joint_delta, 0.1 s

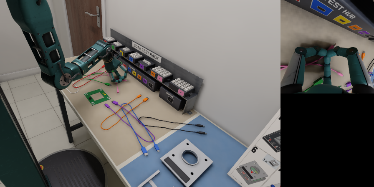R joints -19 0 105 9 -70 112, 473 78 6, 40 -36 -84, -29 -92 26, 1, tips 0 -9 137, 6 3 134, -9 5 137. Torso joints 692. Base. Camera -30 -603 554, 56 57 -60, 76 -64 9

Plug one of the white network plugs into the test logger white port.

R500500500500500500514t500493499i509505501m494503499 B500500500
